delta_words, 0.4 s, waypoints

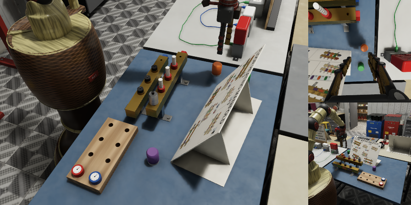R 219 679 928, -1 100 0, 39 0 92, 60. Base. Camera 859, -6 73 68, 100 8 0

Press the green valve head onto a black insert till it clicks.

R right 93 down 61 near 26 tipright 1
